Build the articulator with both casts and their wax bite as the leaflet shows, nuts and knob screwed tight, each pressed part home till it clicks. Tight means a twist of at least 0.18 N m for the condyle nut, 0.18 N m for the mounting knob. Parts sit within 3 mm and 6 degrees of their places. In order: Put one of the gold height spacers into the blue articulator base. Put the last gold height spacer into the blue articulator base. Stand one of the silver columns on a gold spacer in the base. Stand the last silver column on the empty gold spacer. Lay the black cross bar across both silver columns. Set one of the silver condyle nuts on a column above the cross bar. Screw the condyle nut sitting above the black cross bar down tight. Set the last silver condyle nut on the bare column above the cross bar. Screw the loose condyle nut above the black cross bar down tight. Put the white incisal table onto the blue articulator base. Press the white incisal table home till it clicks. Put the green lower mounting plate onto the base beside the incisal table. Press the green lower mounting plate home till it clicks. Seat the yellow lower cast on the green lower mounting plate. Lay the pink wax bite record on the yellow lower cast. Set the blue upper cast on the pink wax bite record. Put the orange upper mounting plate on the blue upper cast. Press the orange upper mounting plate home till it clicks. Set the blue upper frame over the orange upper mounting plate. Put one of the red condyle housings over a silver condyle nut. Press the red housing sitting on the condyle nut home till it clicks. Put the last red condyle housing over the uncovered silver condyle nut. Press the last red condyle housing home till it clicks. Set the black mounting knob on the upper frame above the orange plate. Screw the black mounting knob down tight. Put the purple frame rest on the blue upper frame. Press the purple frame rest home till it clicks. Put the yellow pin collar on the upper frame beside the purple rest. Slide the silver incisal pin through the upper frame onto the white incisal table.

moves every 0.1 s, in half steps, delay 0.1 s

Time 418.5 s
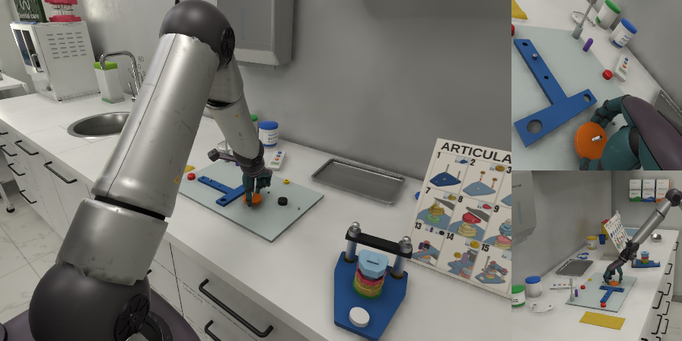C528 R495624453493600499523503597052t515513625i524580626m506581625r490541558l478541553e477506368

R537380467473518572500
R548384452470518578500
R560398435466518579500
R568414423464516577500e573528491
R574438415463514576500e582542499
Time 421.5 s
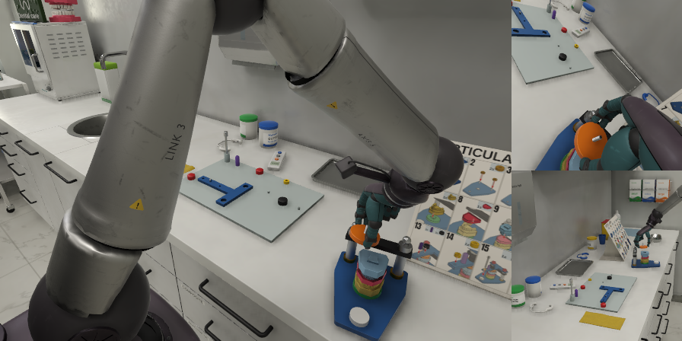C528 R556599372495600500515501599052t515513624i524580626m506581625r490542558l478541552e493491325

hold
R500500494500500497500
hold
hold
R496514501500494500500
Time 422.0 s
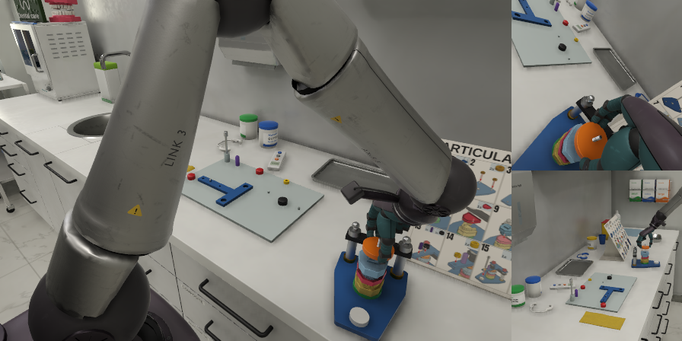C528 R558600369500600501513499599052t515513624i524580626m506581625r490542558l478541552e493491324

R494528503500488500500
R494534503
R496528501
R497522500
R497520500
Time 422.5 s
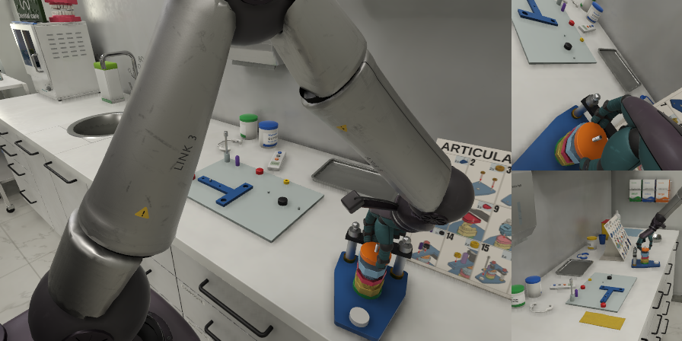C528 R557604369500600501508499600052t515513624i524580626m506581625r490542558l478541552e496493325

hold
hold
R499502499
hold
hold
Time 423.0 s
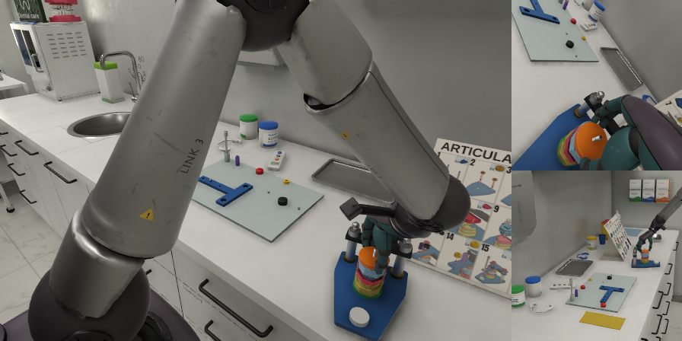C528 R557607369500600501508499600052t515513624i524580626m506581625r490542558l478541552e498494325

Rt500504500i500498500m500498500
Rt500501500i500499500m500499500
Rt500498500i500502500m500502500
Rt500496500i500505500m500504500
Rt500492500i500509500m500508500r500500502l500500502
Rt500494500i500507500m500506500r500500503l500500503
Rr500500504l500500503
Rr500498505l501498505
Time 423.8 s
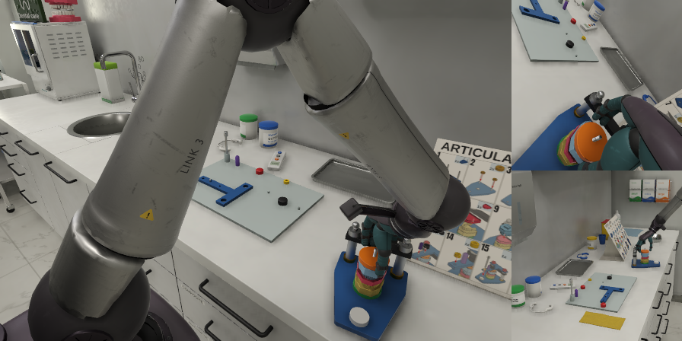C528 R557607369500600501508499600068t515505625i524589626m506588625r490542560l478541555e498494325

R499492499l501498503
R499480499i500499500r500498503l501499503
R499474499t500512500i500490500m500488500r500500502
R499476499
R499486499499498501500t500511500i500490500m500488500l500500501
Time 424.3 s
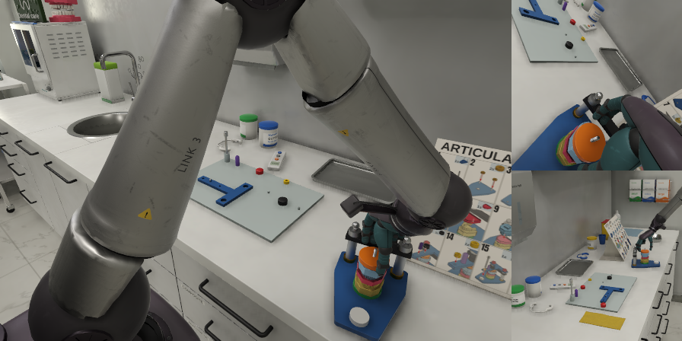C528 R557605369500600501508499600057t515510625i524583626m506583626r490540565l479539559e496493325

Rt500509500i500493500
Rt500502500i500494500m500495500
R499498499t500503500i500494500
Rt500504500i500494500m500495500
hold
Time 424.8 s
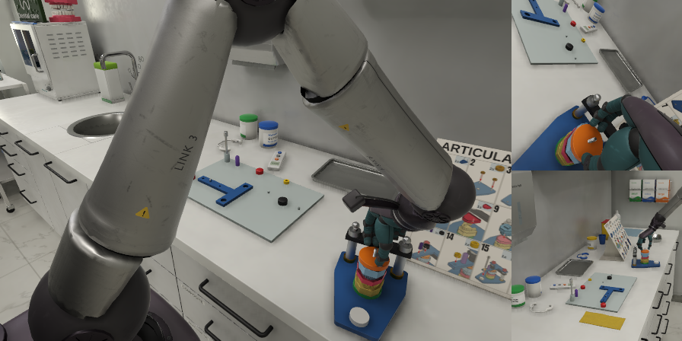C528 R557604369499600501507499600037t515520625i524572626m506572626r490540566l478539560e496493325

Rt500505499i500496499m500497499
Rt500502500i500500499m500499500
R499504499t500501500
R499512499
R499520499e509508510
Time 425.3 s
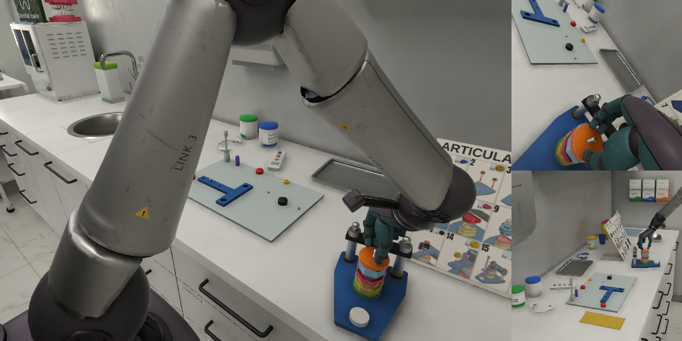C528 R557604369499600501507499600030t515524625i524569625m506569626r490540566l478539560e497493325

R499524499
R499526499
R497532497m500501500
R497534497i500500501
R497534497m500502501
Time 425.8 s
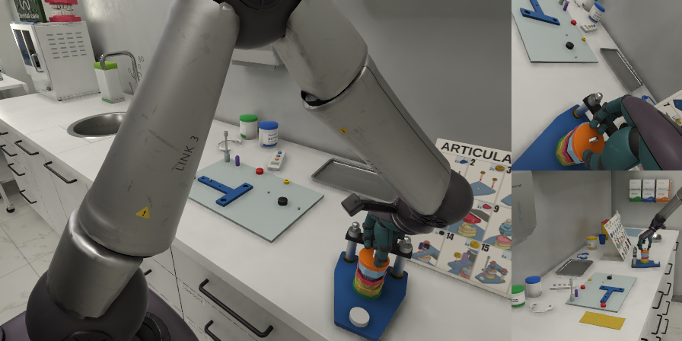C528 R557605369500600501507499600030t515524624i524570625m506569625r490540566l478539560e497494326

R499534499500500500500t500503499m500500501
Rt501512498i499496499m500495499r500500498l501500498
Rt502520495i499492498m500491497r500500497
Rt502527492i499489497m500488496l501500497
R499534499m500493497r500500497
R499514501t502521494i499490498m500498499r500500498
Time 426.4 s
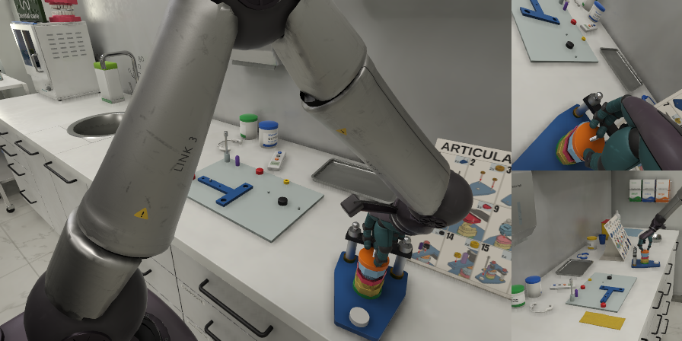C528 R557605369500600501508499600023t515527623i524569624m506560622r490540563l479539558e497494326

R498480504t501508499i499499501m500505502r500500501l500500501
R482454524500502500500t500494502i500507502m500511503
R453434553500510500500t498481505i501512504m500512504r500501503l500500502
R421440586501516499500t499481503i501511501m500512502r500500502l500500502
R397462613501520499500m500507501r500500502
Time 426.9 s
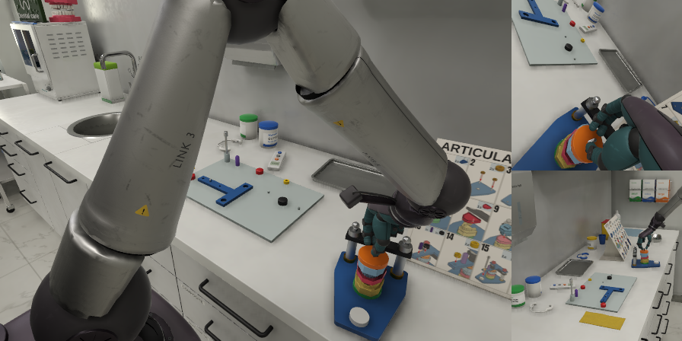C528 R554600373500600500510500600027t515527624i523569625m506569625r490541564l479539558e490490326

R388484627501522499500
R383498634500522500500
R382506635500524500500
R382510635501524499500
R381514633501524499500
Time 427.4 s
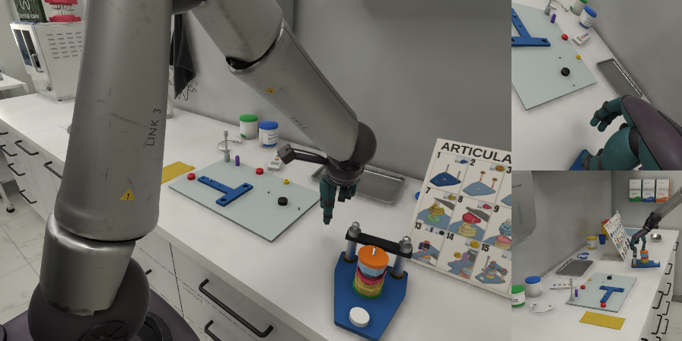C528 R533598398500600500525500597040t515519624i524574625m506574625r490540566l479539559e478487331

R381516633501522499500
R381520633503522500500
R382522635503524500500e422522596
R382524635503524500500e402532606
R382526635501524499500e379544614
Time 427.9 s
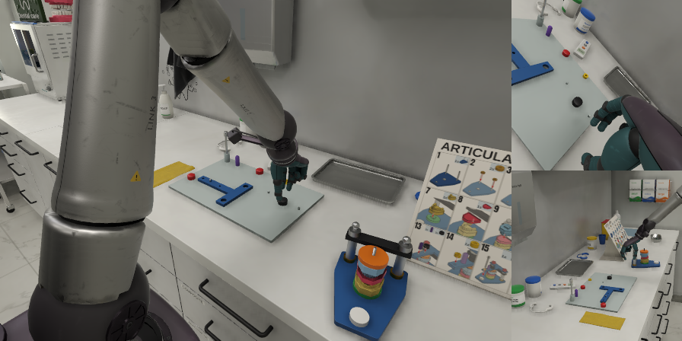C528 R513601421500600500538500593040t515519624i524574625m506574625r490540566l479539559e469488342

R380530636501524499500e355560616
R382534635501524499500e338578613
R381538633503524500500e328598605
R382542632504522499500
R388548624504522499500
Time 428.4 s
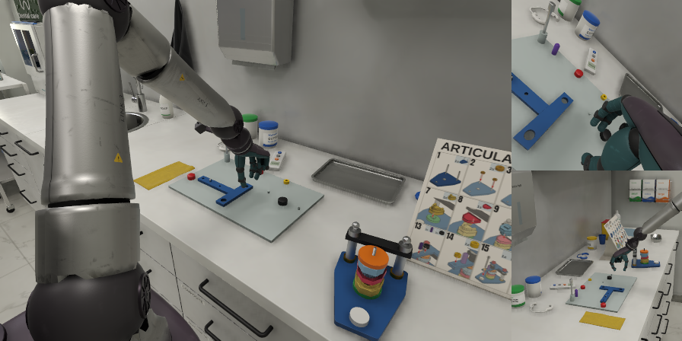C528 R489609450500600500554500584040t515519624i524574625m506574625r490540566l479539559e437504368

R400556611503520497500
R422550583501516499500
R450534550
hold
hold
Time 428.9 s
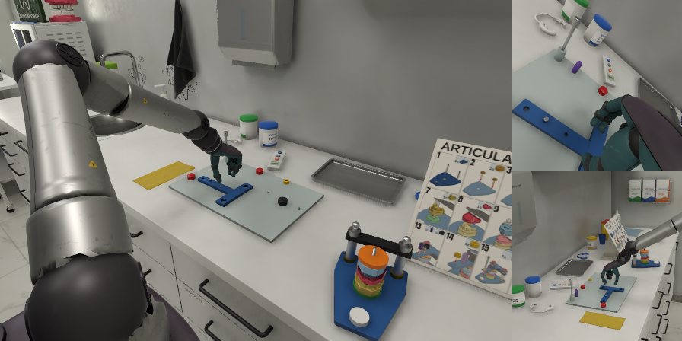C528 R473617468501600501562499578040t515519624i524574625m506574625r490540566l479539559e420522376

hold
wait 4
R503498497
hold
hold
hold
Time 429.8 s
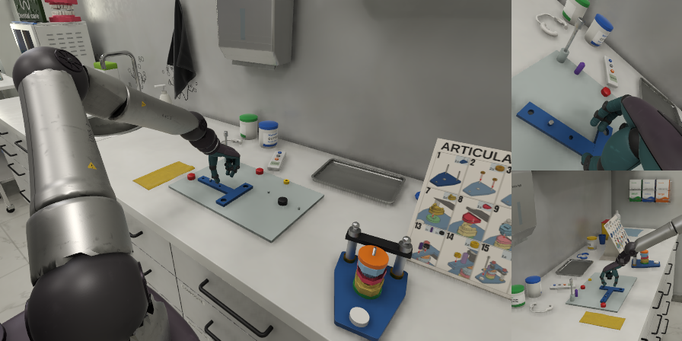C528 R472618469501600501563498578040t515519624i524574625m506574625r490540566l479539559e419523377

hold
R500530497
R499558499
R499568499
R500552500
R500530497
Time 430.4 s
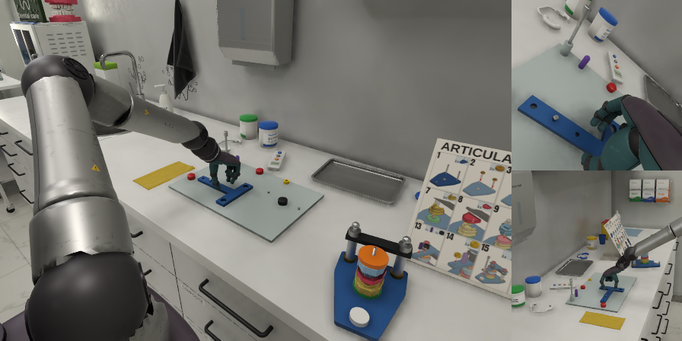C528 R472627469501600501563498578040t515519624i524574625m506574625r490540566l479539559e420528380

R500514497t500506500i500495500m500494500
R500506497t500512500i500489500m500489500
Rt500502500i500500501m500499500
Rt500505499i500498500m500498499r500500499l500500499
Rt501508498i499498499m500497498r500500497l501500497
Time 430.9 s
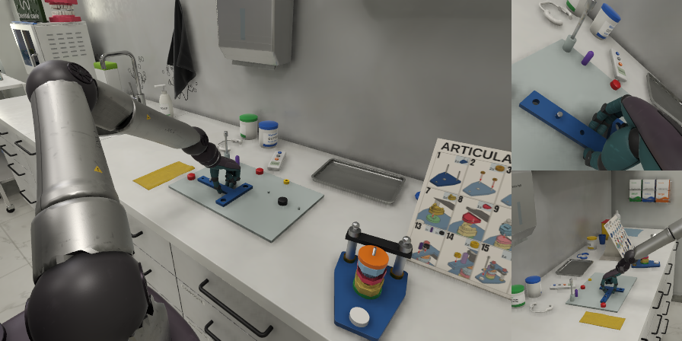C528 R472629469501600501563498578029t515526624i524570626m506569625r490540566l479539559e420529381

Rt501510498i499494498m500494498
Rm500495499r500500497
Rr500500497l501500498
R502492496l500500498
R506466492500492500500i500497500r500500497l500500498
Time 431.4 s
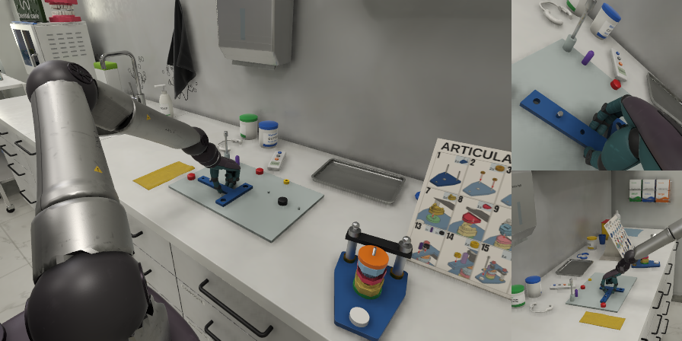C528 R472629469501600501563498578024t515528624i523567625m506567625r490540561l479539556e420529381

R514434482500482500500l500500498
R536402460501466501500r500501497l500501498
R559386434501452501500
R582390411500444500500e689348409
R594400398500438500500t500509498i500496499m500495498r500501498l500501498e696370392
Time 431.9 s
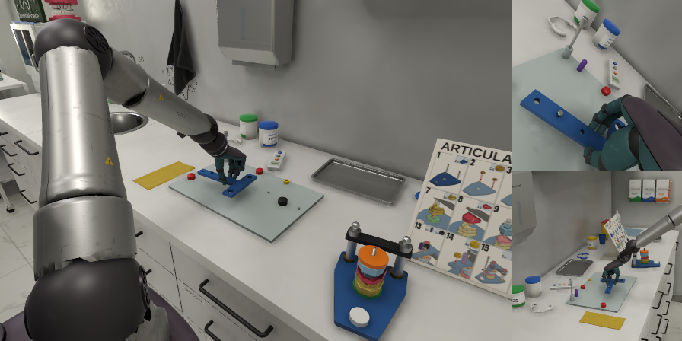C528 R478616463500600501548499588024t516528624i524567625m506567625r490541558l479540553e432514375

R594418395500440500500e685402389
R594430395501442499500e668430388
R594442395503444500500r499502499l500501500e649452391
R597450389503442500500
R603454384501440501500
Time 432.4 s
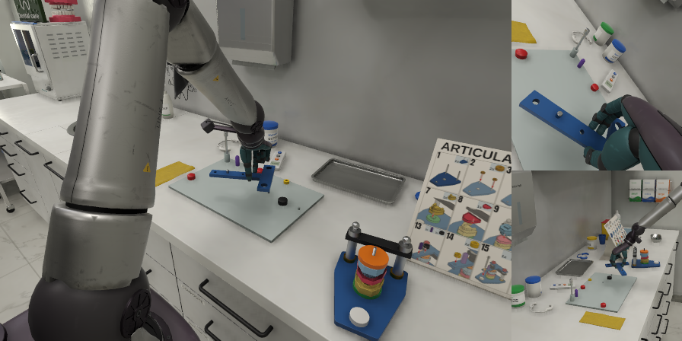C528 R496602443500600501512499599024t515528624i524567625m507567625r490543556l478542551e467494355

R609458379500438500500
R615464373500436500500
R619470369501436501500
R621474368501434501500
R621478365500434503500
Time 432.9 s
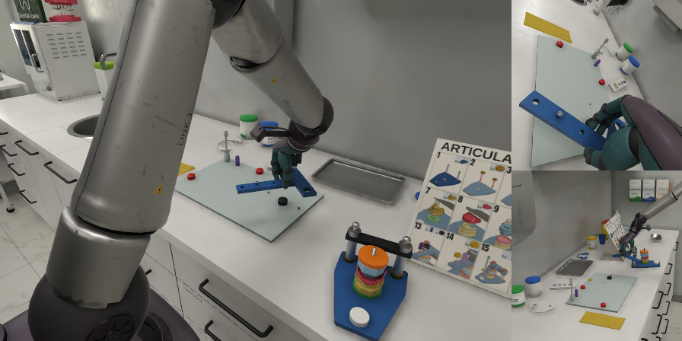C528 R520594418500600501467499594024t515528624i524567625m507567625r490543556l478542551e487492336

R622484364499434501500e574530477
R622488364499434501500e578536482
R624492363499436501500e582544486
R621496362499436501500
R618502365499436501500
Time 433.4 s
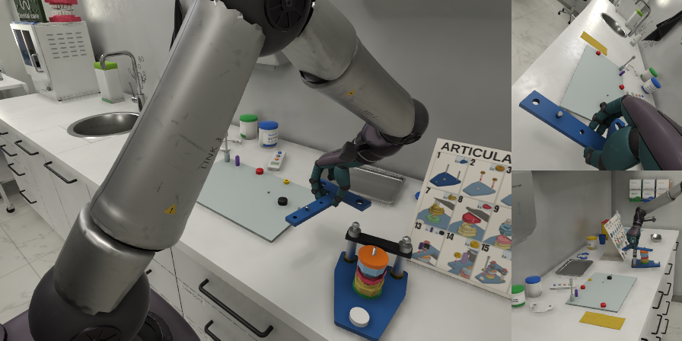C528 R543592393499600501430498572024t515528624i524567625m507567625r490543556l478542551e502498332

R609508376499440501500
R592512396499450501500
R561510430499466501500
hold
hold
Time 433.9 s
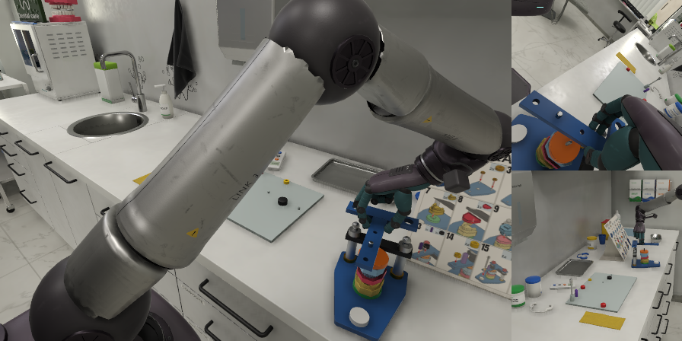C528 R560593374498600501412498547024t515528624i524567625m507567625r490543556l478542551e514508329

hold
hold
R499498499
hold
hold
R497498500
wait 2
R497512505
R498526507503502500500
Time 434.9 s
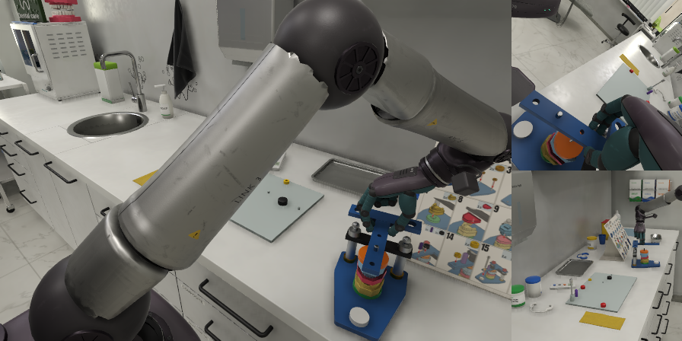C528 R560594374498600500411498546024t515528624i524567625m507567625r490543556l478542551e515508329

R498532507
R498526504
R499520501
R497516500
R497514497
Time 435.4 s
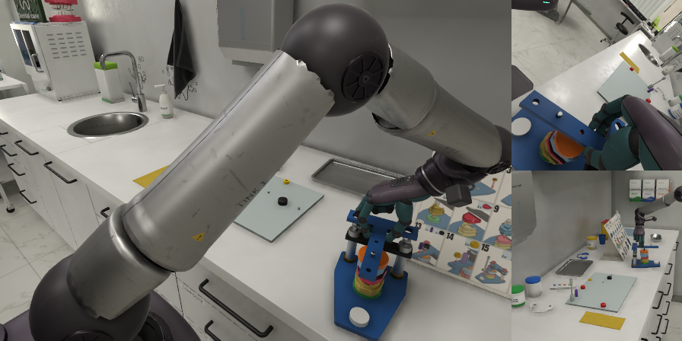C528 R560599375498600502412497547024t515528624i524567625m507567625r490543556l478542551e517510330

R498510491
R498508491
R497508494
R497510497
R499512499
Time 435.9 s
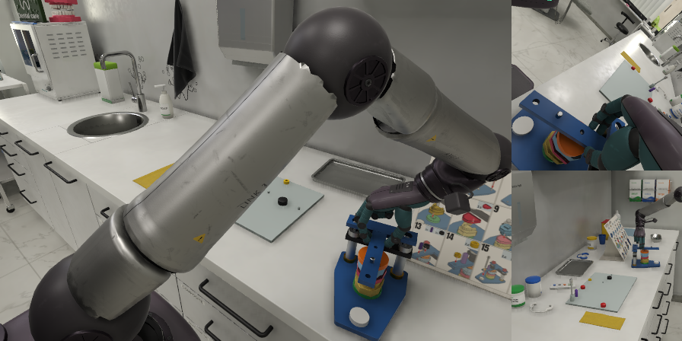C528 R560602374498600502412497547024t515528624i524567625m507567625r490543556l478542551e517511330

R499514499
R499516499
hold
hold
hold
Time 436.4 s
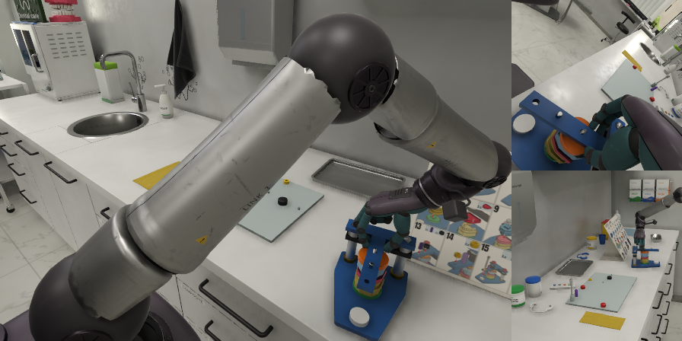C528 R560605374498600502412497547024t515528624i524567625m507567625r490543556l478542551e518512330

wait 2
R497500500t500505499i500498500m500497499
Rt501500500i500499500m500499500
Rt500498500i500502500m500502500
Rt500496500i500505500m500504500
R499498499t500496500m500505500
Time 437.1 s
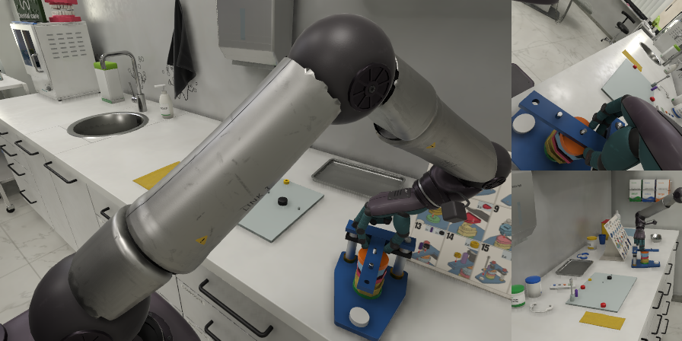C528 R560605374498600502412497547029t515525624i524569625m507569625r490543556l478542551e518512330

hold
Rt500498500r500498504l501498503
Rt500498500r500499503l500499503
R499490499r500498507l501498505
R499476499r500499504l500499502
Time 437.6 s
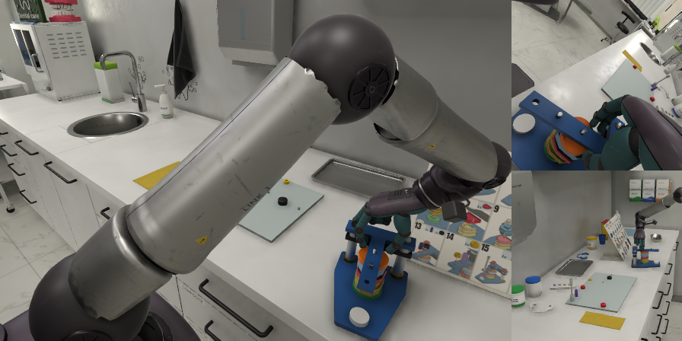C528 R560605374498600502412497547036t515522624i524572625m507572625r490542560l478540554e518512330

R499460499r500500504l500500502
R499448499r500500502l500500502
R497452500m499500500r500500502
R497468500r500500502
Rr500500502l501500501
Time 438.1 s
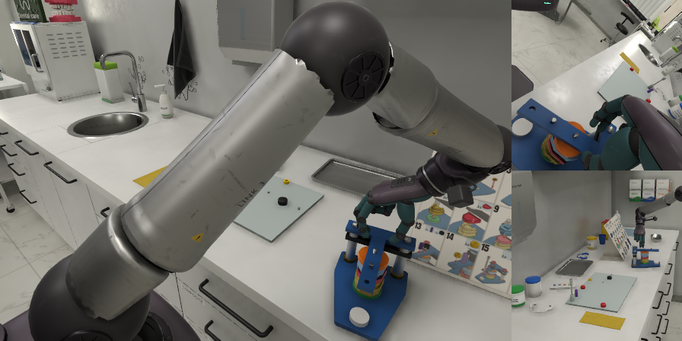C528 R560597374498600502412498547036t515521624i524572625m506573625r490541564l478540558e516509329

Rl501500501
R499496499r500499501
Rl500499501
hold
B500504500
B500514500
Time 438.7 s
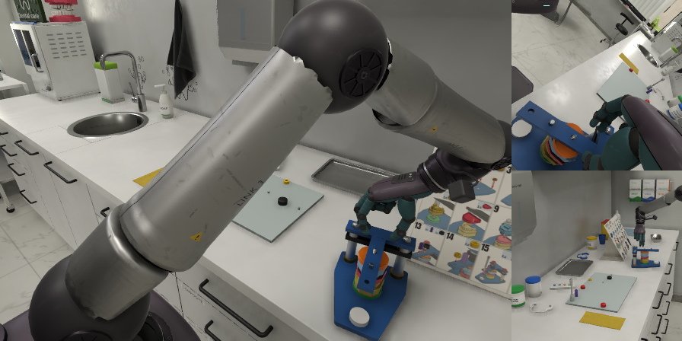C528 R560596374498600502412497547036t515521624i524572625m506573625r490540566l478539559e516509329

B500528500
B501542500
B501554501
B501561501
B501563501
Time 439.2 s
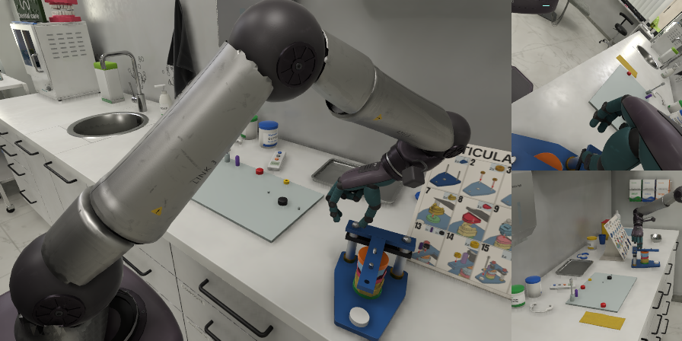C528 R543596389498600502412497547036t515521624i524572625m506573625r490540566l478539559e498509344

B501561500
B501555500
B501546500
B501534501
B500519500
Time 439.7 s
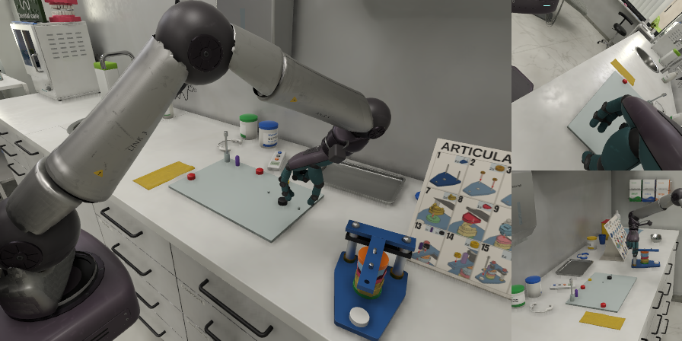C528 R522596407498600501412498547036t515521624i524572625m506573625r490540566l478539559e478509361

hold
hold
hold
hold
hold
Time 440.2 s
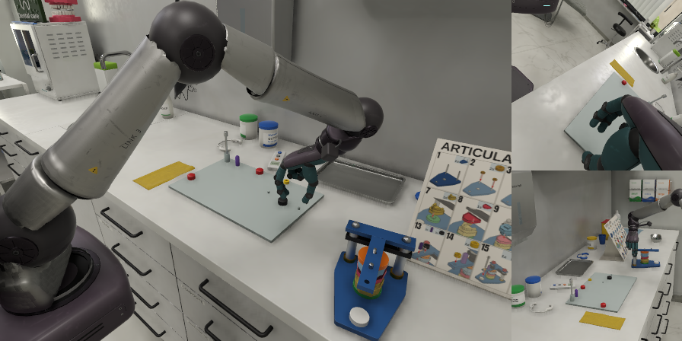C528 R521596407498600502412497547036t515521624i524572625m506573625r490540566l478539559e477509362

hold
hold
hold
R495480518500506500500
R489464542500514500500t500498500i500502500m500502500
R479462588500528500500
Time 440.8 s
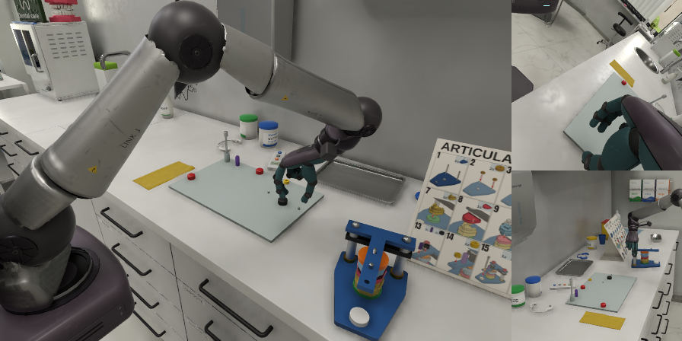C528 R521595408498600502412497548036t515521624i524572625m506573625r490540566l478539559e476508362

R471476627499540499500
R464496655499548499500
R460510669499552499500
R460522672500554500500
R460530675500554500500
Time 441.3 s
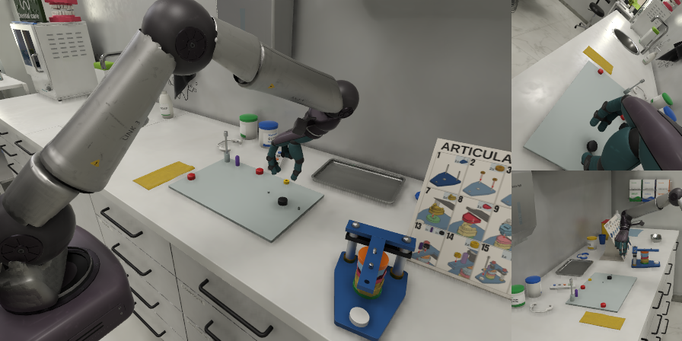C528 R515593434499600501428499570040t515519624i524574625m506574625r490540566l478539559e472508371

R461536673500556500500
R461542673500556500500
R462548671500556497500e472536592
R462554668500554497500e467544599
R463564664500554497500
